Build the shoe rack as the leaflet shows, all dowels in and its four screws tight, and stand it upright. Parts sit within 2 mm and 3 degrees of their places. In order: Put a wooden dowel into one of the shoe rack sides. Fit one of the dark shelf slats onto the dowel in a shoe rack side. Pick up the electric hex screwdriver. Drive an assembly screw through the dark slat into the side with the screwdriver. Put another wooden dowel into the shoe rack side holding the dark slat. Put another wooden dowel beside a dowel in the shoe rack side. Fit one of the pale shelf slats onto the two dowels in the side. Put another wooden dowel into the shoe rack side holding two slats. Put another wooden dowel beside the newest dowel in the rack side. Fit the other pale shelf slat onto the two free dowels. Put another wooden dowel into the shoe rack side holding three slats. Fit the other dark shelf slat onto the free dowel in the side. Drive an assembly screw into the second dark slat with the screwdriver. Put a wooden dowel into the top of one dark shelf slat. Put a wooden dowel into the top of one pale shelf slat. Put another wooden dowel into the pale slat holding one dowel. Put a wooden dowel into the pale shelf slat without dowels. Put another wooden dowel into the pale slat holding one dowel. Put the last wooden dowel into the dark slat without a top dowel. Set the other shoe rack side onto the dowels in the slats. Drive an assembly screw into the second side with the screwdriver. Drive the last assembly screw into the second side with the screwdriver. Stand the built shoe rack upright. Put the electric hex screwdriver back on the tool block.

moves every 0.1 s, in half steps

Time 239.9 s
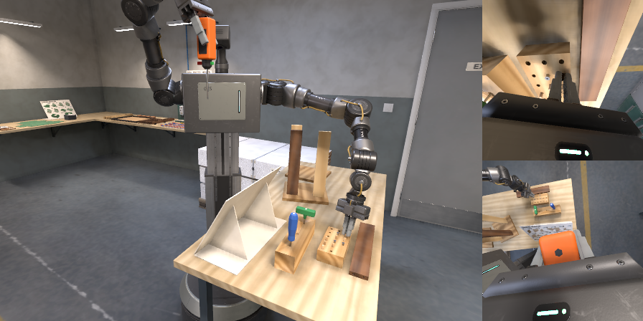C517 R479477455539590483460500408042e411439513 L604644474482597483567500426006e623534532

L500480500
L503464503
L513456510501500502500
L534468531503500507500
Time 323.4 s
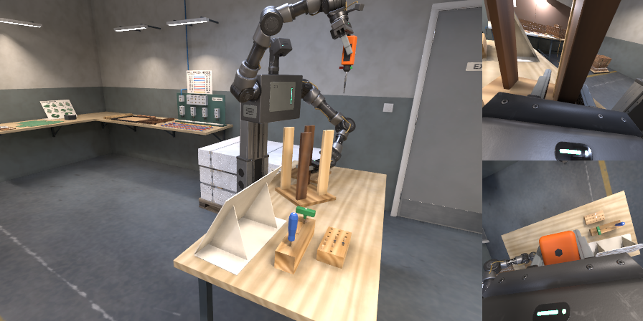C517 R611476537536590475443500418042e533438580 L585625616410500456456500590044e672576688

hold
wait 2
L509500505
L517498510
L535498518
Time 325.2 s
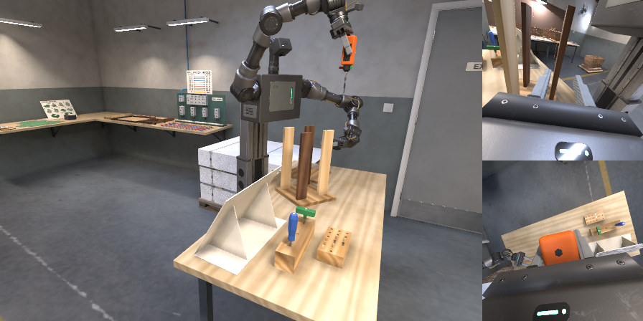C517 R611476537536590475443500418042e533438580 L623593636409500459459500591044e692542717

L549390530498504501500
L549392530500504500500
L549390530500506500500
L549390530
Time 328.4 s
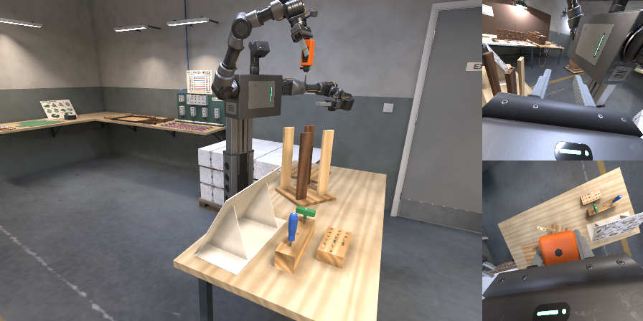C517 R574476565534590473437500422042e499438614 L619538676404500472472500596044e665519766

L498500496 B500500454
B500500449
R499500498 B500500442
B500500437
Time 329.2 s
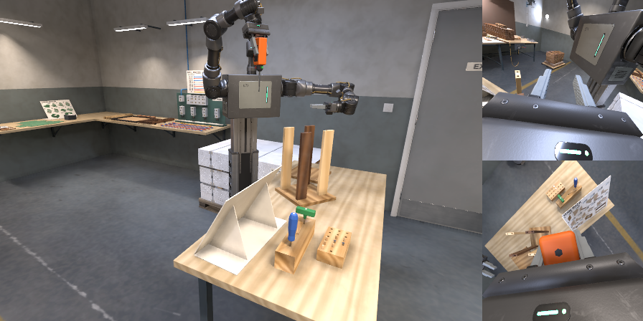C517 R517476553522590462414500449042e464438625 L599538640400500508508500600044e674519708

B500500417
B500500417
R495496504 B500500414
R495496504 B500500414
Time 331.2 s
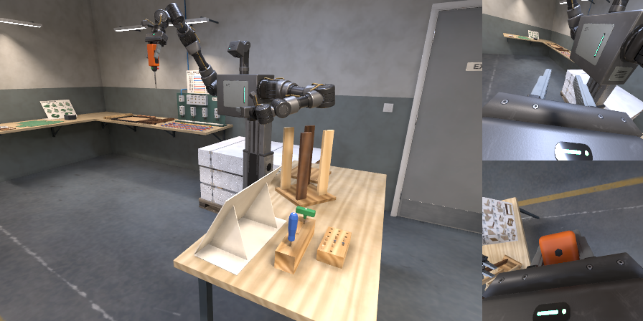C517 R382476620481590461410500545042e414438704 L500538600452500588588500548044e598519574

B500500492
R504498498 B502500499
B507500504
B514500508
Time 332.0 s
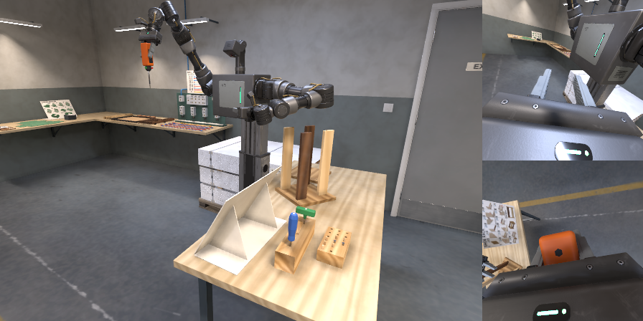C517 R378476606482590460409500541042e406438691 L496538590449500586586500551044e595519567

R500500496 L500500496 B546501524
L501500497 B551502528
R502498499 B557502532
B561502533
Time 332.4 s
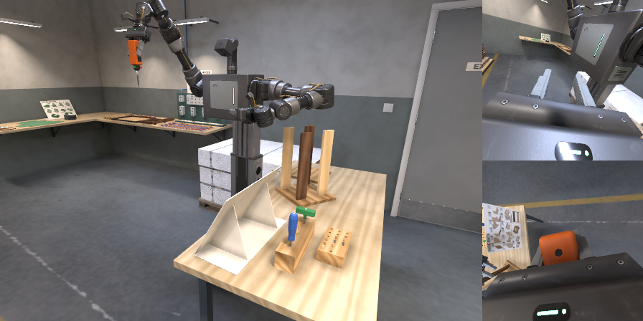C517 R373476579485590459406500533042e394438665 L492538573442500581581500558044e593519559

B565502534
B568502537
B570503539
B573503541
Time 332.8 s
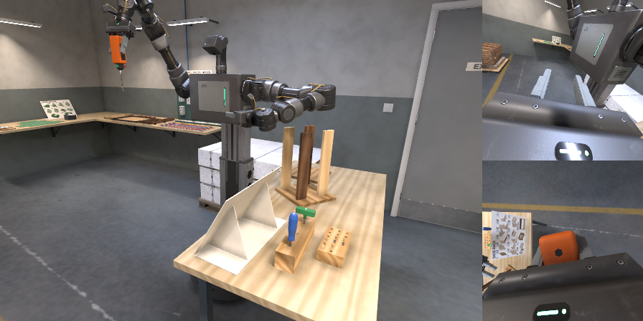C517 R370476542490590457403500523042e381438630 L489538549433500574574500567044e591519546

B573503539
B573503538
B574503540
B574503540
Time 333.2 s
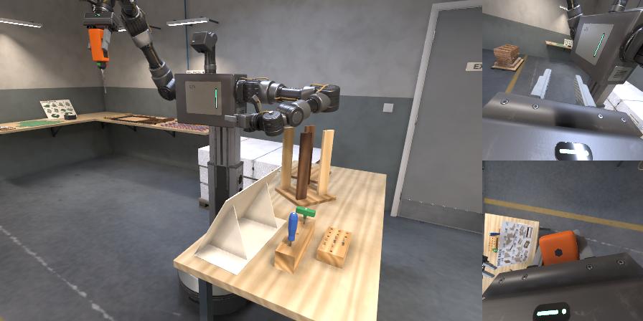C517 R372476501495590457401500511042e372438591 L489538523425500566566500575044e590519533

B571503539
B568503537
B565502534
B562502533
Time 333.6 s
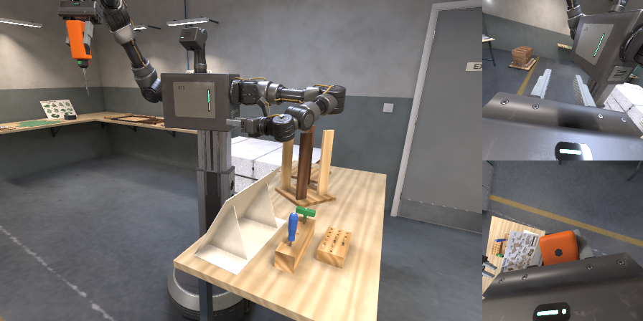C517 R377477467500590457400500501042e368438553 L491539501419500558558500581044e591519520

B556502531
B552502529
B547501525
B542501522
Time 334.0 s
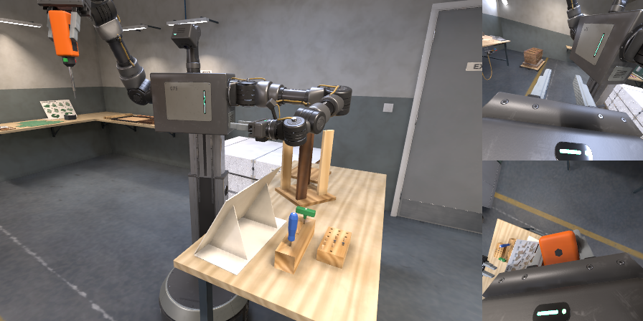C517 R385476435504590457400500491042e368438523 L496538480413500550550500587044e593519510

B535501519
B528501516
R499494509 L499498507 B521501511
R498494512 B514500507
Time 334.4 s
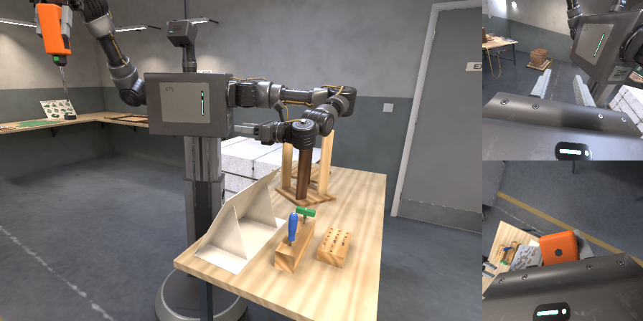C517 R391477419506590457401500486042e369438507 L499539469411500545545500589044e594519505

B507500503
hold
hold
hold
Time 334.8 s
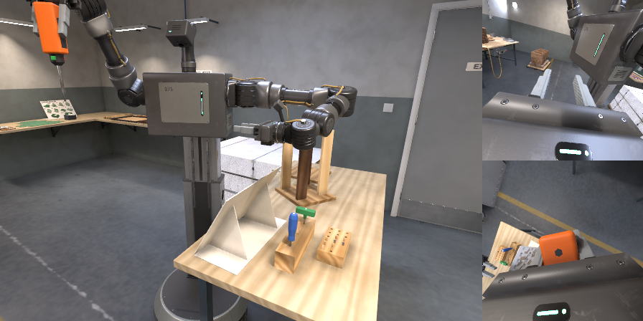C517 R390476418506590457401500486042e368438505 L498538468411500545545500589044e594519503

hold
hold
hold
hold
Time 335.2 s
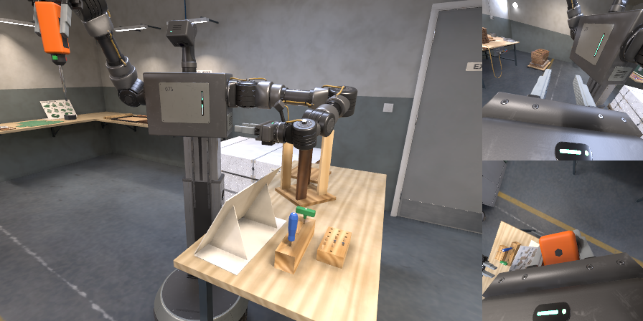C517 R391476418506590457401500485042e369438505 L499539468411500545545500589044e594519504

hold
hold
hold
L503500501500500500477
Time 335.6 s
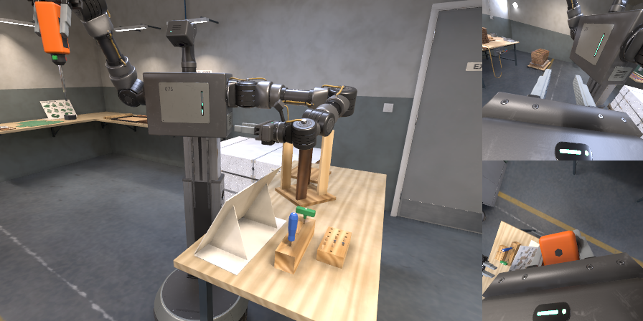C517 R391476418506590457401500485042e369438505 L499538469411500545545500589044e594519504

L504504500499500498500
L512508502500498494500
L522518502499496487500
L536528503498492479500
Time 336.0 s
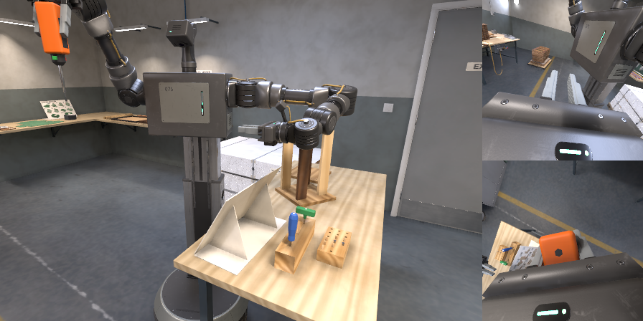C517 R391476418506590457401500485042e369438505 L501540469410503543543499590021e595518505

L553542502495490472500
L568554502495488466500
L579566502494488459500
L585576502494486455500
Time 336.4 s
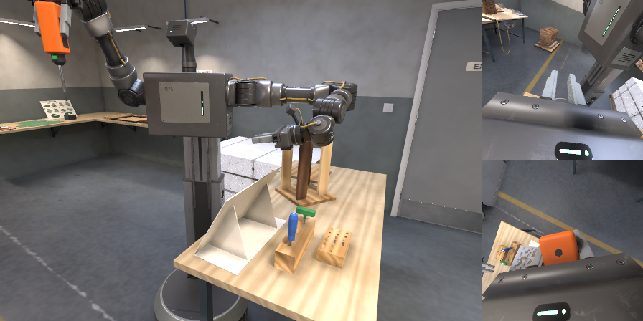C517 R391476418506590457401500485042e369438505 L514551469410525535535493594021e597515511

L590582502495486450500
L595590504495486450500
L595592504495486450500
L597596504495486450500
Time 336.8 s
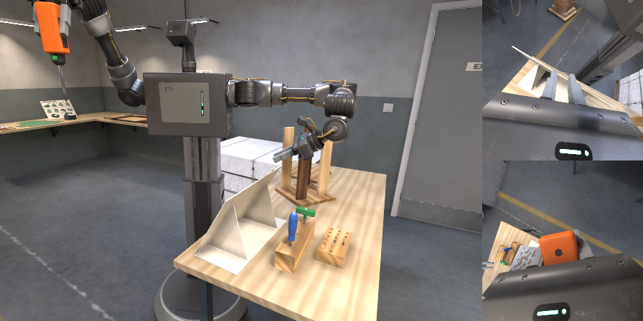C517 R391476418506590457401500485042e368438505 L532568469419553525521487597021e598515515

L594598503495486450500
L592598503494486453500
L591600501494486455500
L590600502494486455500
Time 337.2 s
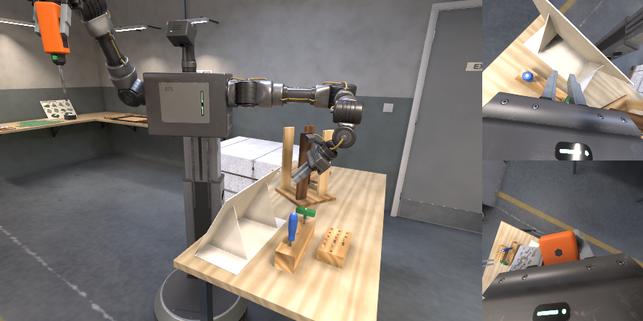C517 R391476418506590457401500485042e369438505 L551587470438577515507486599021e600517519

L589602500494486455500
L589604500494486455500
L587604501493486457500
L585602502494486459500
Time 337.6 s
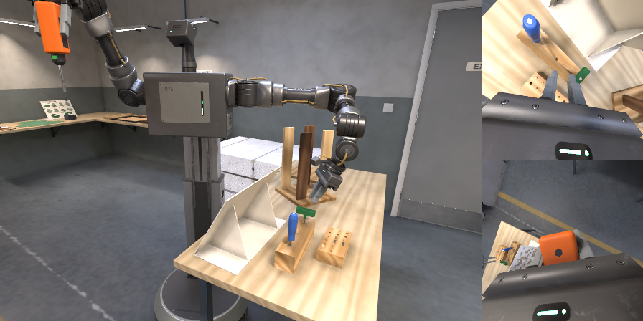C517 R391476418506590457401500485042e369438505 L568608470461592508495489599021e600519521

L582602501494486459500
L581602502494486459500
L570590502495488466500
L561578501494490470500
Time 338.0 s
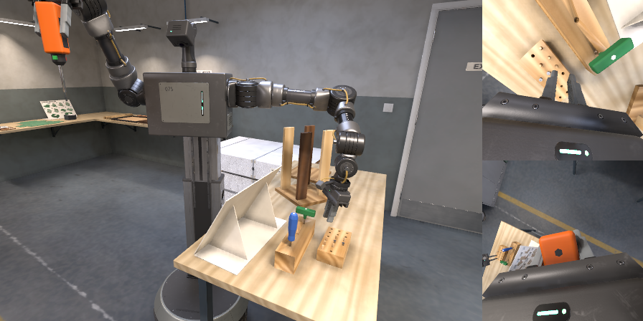C517 R391476418506590457401500485042e369438505 L584627471485599503484494599021e599521517

L548562500495492476500
L537548500494494481500
L522532500497496488500
L513518501499496492500
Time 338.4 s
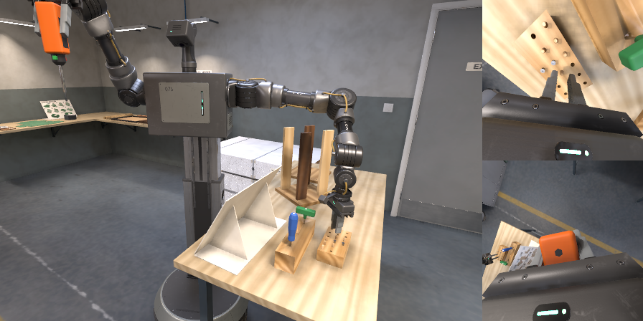C517 R391476418506590457401500485042e369438505 L591637471498600500480499598021e598524514

L506508500498498496500
hold
hold
hold
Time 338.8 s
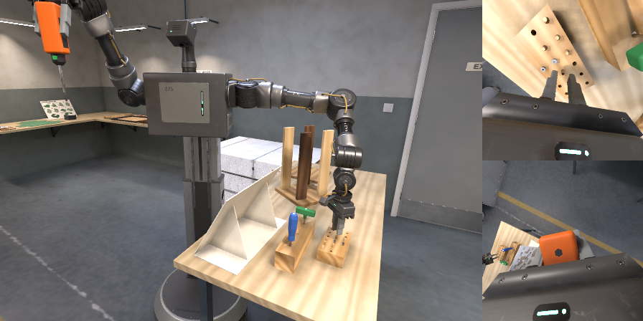C517 R391476418506590457401500485042e369438505 L593639471500600500479500598021e598524513

L501506502
L501514502
L501520502e495502483
L501520502
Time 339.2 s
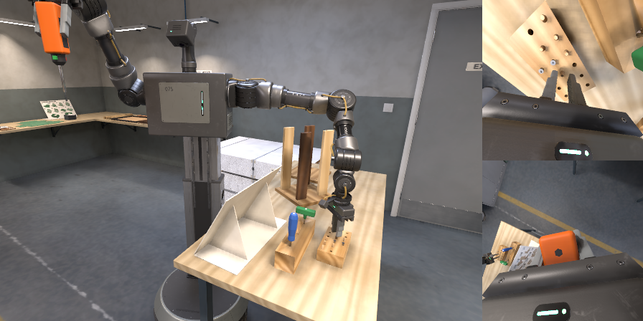C517 R391476418506590457401500485042e369438505 L593641471500600500479500598021e597525512

L502518499
L501516502
L501512502
L501510502
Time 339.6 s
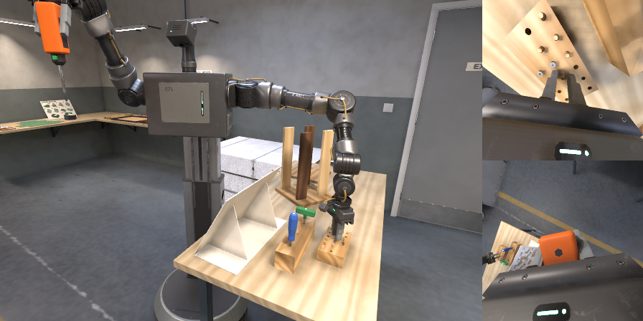C517 R391476418506590457401500485042e369438505 L593645471500600500479500598021e596526510

hold
hold
hold
L498500501500500500479
hold
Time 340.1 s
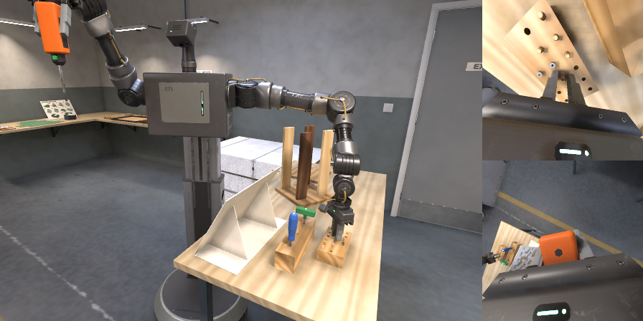C517 R391476418506590457401500485042e369438505 L593645471500600500479500598012e596526509

hold
hold
hold
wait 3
L500490500
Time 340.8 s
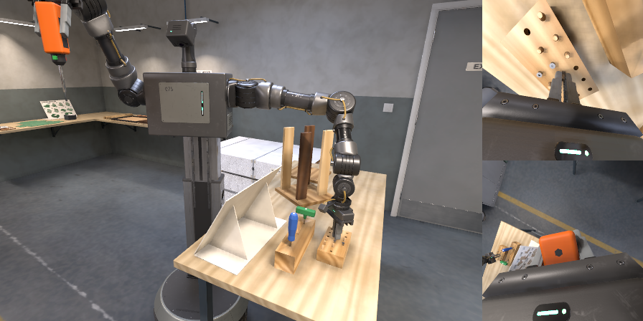C517 R391476418506590457401500485042e369438505 L593645471500600500479500598006e596526509

L500480500
L499462498498500501500
L495448489496500500500
L481444465488500503500
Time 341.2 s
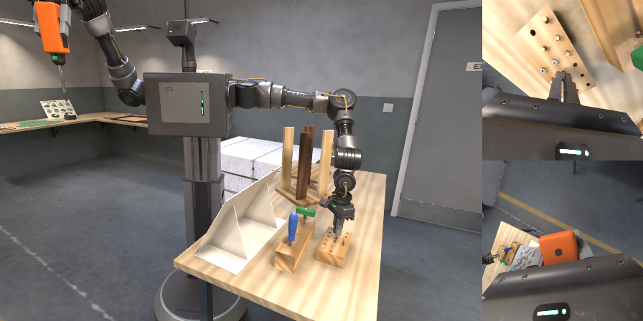C517 R391476418506590457401500485042e369438505 L593639470500600499479501598006e598524513

L466446438481500506500
L457444416474500511500
L451440408470500510500
L449432406468500511500
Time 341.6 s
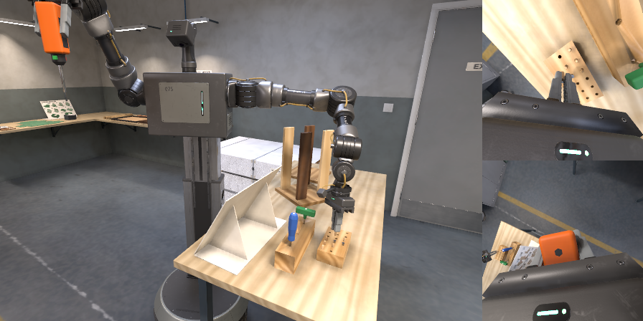C517 R391476418506590457401500485042e369438505 L585627455494598483478516596006e598521516

L448424409465502510500
L447416414465504510500
L448412420467504509500
L449408424468504511500
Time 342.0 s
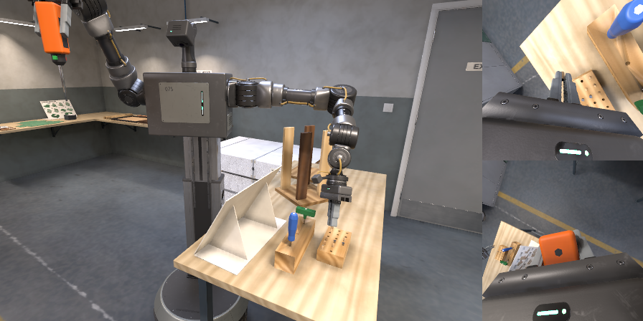C517 R391476418506590457401500485042e369438505 L574611438487591461478536591006e599520518

L450406430469504508500
L450400436467506509500
L450396442469506508500
L453392448469508508500
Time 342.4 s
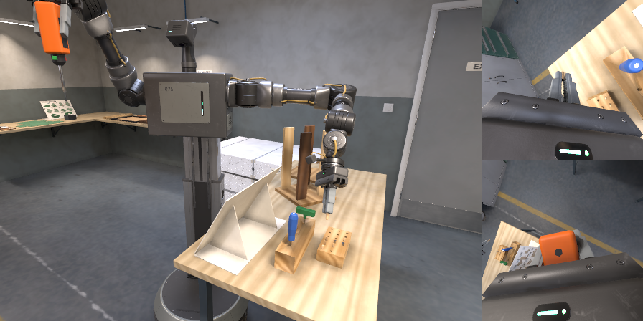C517 R391476418506590457401500485042e369438505 L564592425480580443478553582006e600518520

L452388451468508507500
L452384457468508507500
L454382461468508507500
L455382469469508508500
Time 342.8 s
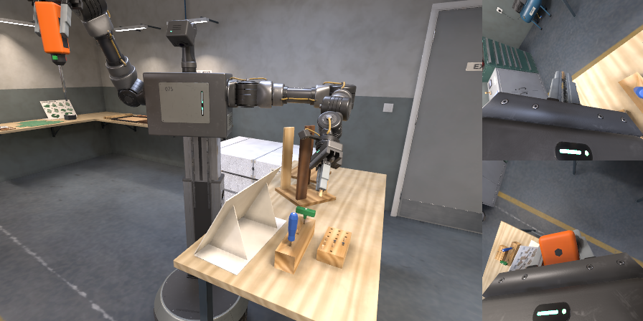C517 R391476418506590457401500485042e369438505 L556572416475567430480567571006e600517521

L455382475468510507500
L457380481470510506500
L457376485470510506500
L458376491470512506500
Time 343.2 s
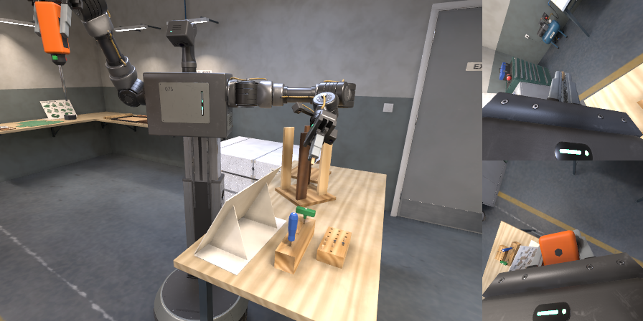C517 R391476418506590457401500485042e369438505 L547548411467549420480580557006e600515522

L460378497470512506500
L462374503468512507500
L463374509468512507500
L463374515470512506500
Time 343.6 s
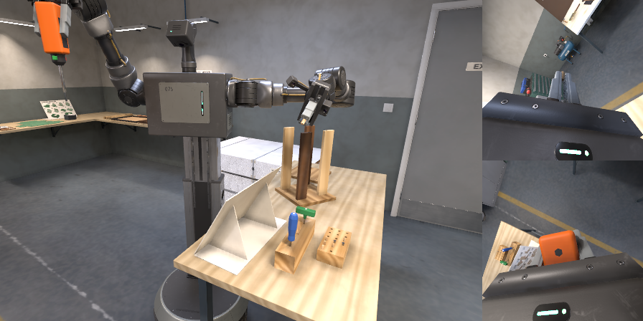C517 R391476418506590457401500485042e369438505 L539523411459531414481589541006e600514523

L465376519470512506500
L465376525470512506500
L466376529469514504500
L467376535469514504500
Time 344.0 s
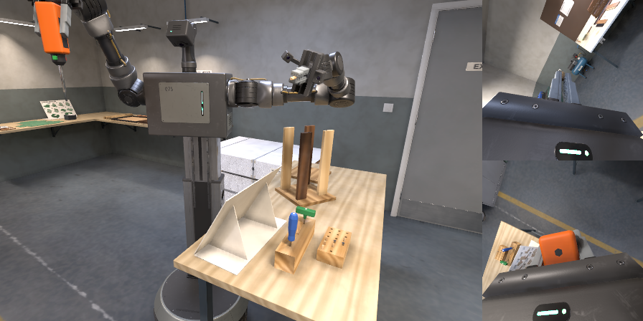C517 R391476418506590457401500485042e369438505 L532496416450509414480596521006e600513523

L469378541469514504500
L472382548470514506500
L474384552470516506500
L476384557468516507500
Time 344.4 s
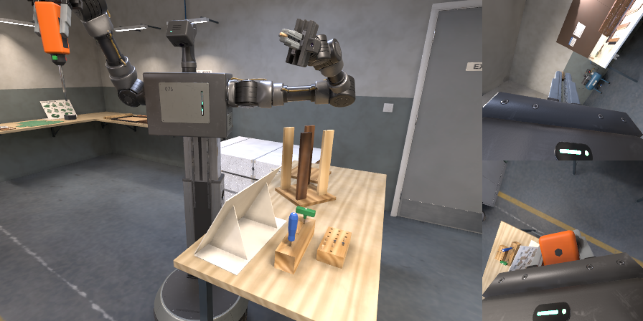C517 R391476418506590457401500485042e369438505 L526472425442490419478598503006e600511523

L476386564467516505500
L479390569469516504500
L480392573469516504500
L482394577469516504500
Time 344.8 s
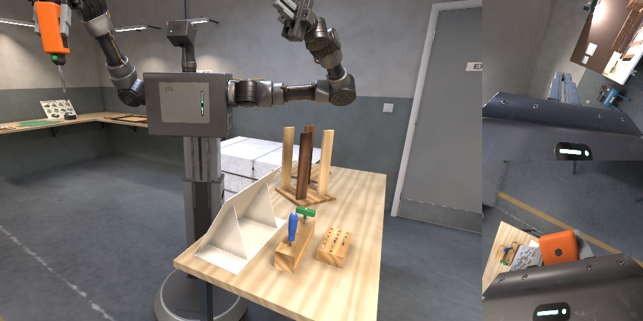C517 R391476418506590457401500485042e369438505 L522450438434472430475596485006e600510522

L482398583467516505500e497488499
L484402589467516505500e498488501
L488406591467518505500e498488501
Re500502500 L490410597467518505500e498486501
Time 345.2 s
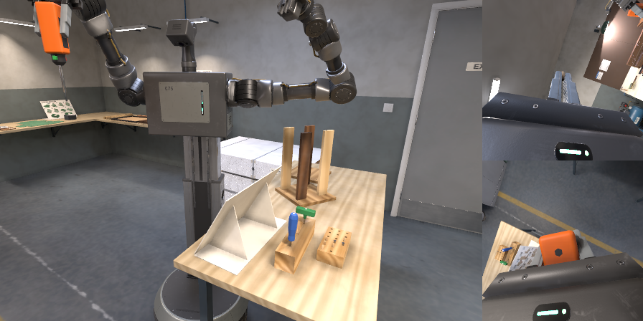C517 R391476418506590457401500485042e368438505 L519433452429458444470591470006e600507522

L492414601467518505500
L494418606467518505500
L495424610467518505500
L499430613467518505500
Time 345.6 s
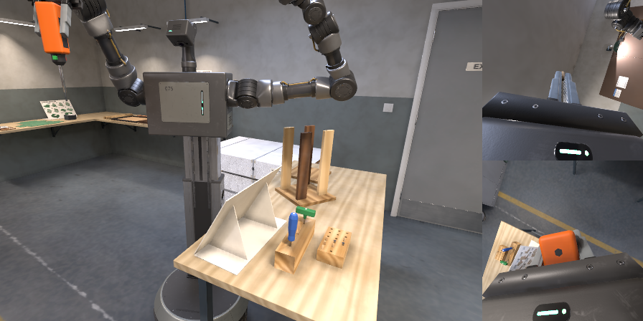C517 R391476418506590457401500485042e368438505 L517414475424444466462580453006e599505522

L501434614467520505500
L503440618467520505500
L504446620467520505500
L506452625466520505500e498486501
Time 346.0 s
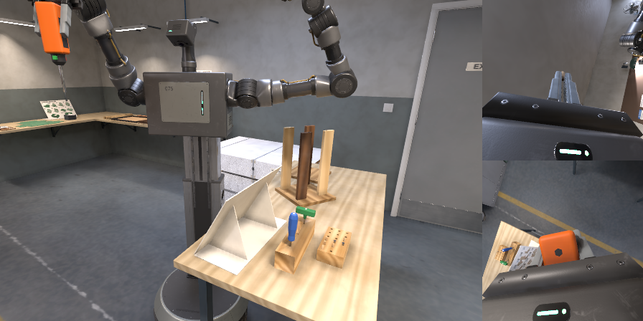C517 R391476418506590457401500485042e368438505 L518402498423437489453567443006e599502520

L511458627466520505500
L514466630466520505500
L514474628465520504500
L517480631465520504500
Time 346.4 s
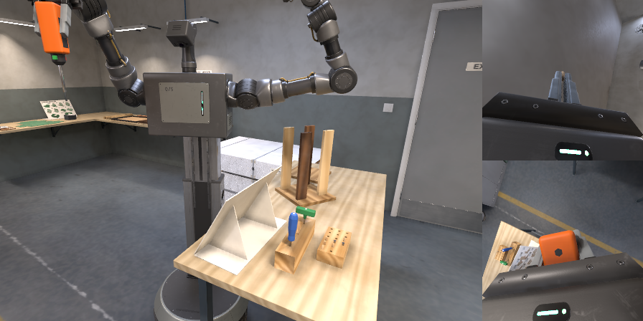C517 R391476418506590457401500485042e369438505 L520395524426435515443551436006e598499520

L519486631466520505500
L522496632464522506500
L523504631463522504500e496480500
L527512629463522504500
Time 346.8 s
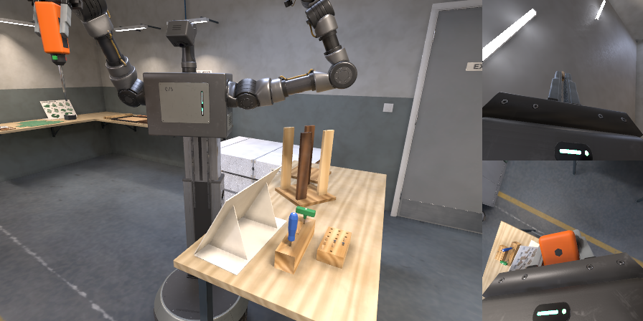C517 R391476418506590457401500485042e369438505 L525393550432439541432532434006e597495519

L529518629464522506500
L531526628464522506500
L534534625463522504500
L536542619463522504500
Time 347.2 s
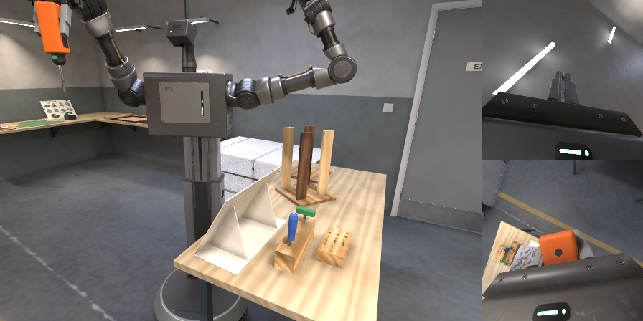C517 R391476418506590457401500485042e369438505 L531398575441450564422514439006e596491519

L538550619462522507500e495480504
L538558614462522507500
L538566610461522505500
L542572602461522505500
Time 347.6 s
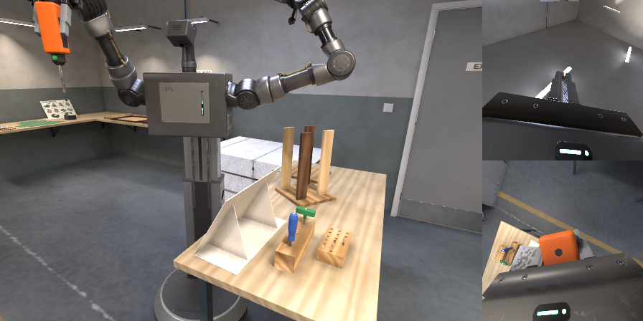C517 R391476418506590457401500485042e369438505 L539409597454467583413496450006e595487519

L544580597462522507500
L543586588462522507500
L545592583462522507500
L544598577459522506500e496482506
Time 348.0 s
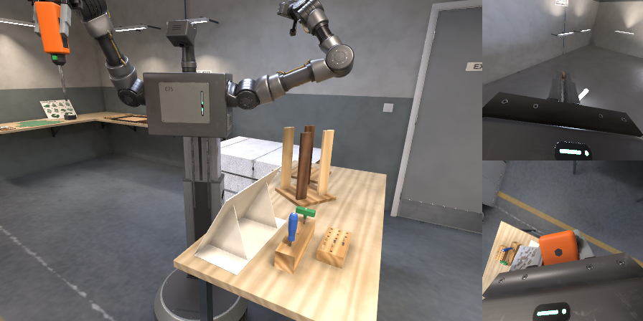C517 R391476418506590457401500485042e369438505 L548426615469489594408480467006e593483519

L545602568460520508500e496484512
L547610561460520508500e493482503
L547614552460522508500e489478494
L546614539461522505500
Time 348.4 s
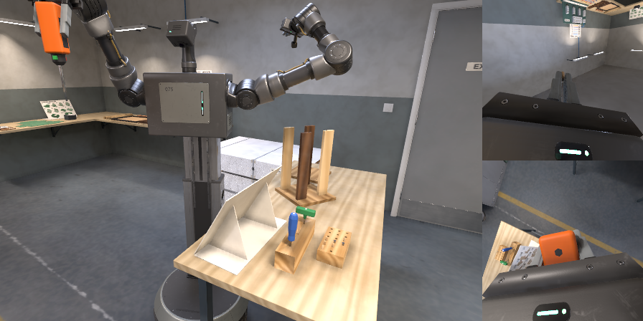C517 R391476418506590457401500485042e369438505 L557448628482514597406469487006e592480520

L545620531459520506500
L543622521460520508500
L540616514462518507500e500492511
L526576506476512504500
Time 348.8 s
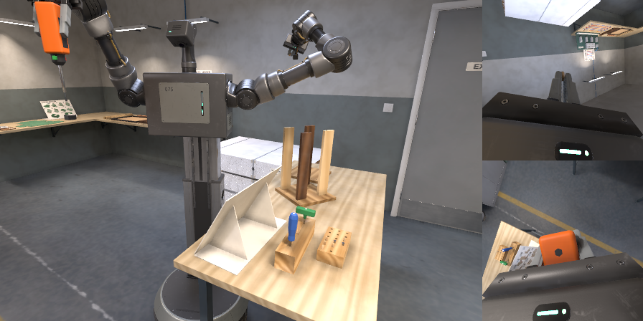C517 R391476418506590457401500485042e369438505 L566471632494538592407464509006e592478521

L510532504
hold
L497498499498500501500
hold
